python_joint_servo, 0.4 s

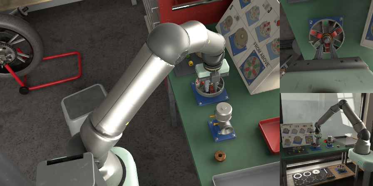R joints 76 42 26 100 -24 44 -39, 329 -443 56, 0 1 -100, 2 -100 -1, 22. Torso joints 493. Base. Camera -432 -190 1042, 63 2 -78, -14 -98 -14
arm.servo_j([1.328, 0.729, 0.453, 1.753, -0.426, 0.768, -0.682])
arm.gripper.move(0.022)
torso.move(0.493)
base.move(0.000, 0.000, 0.000)

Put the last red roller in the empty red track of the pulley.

arm.servo_j([1.329, 0.731, 0.451, 1.749, -0.429, 0.766, -0.683])
arm.gripper.move(0.028)
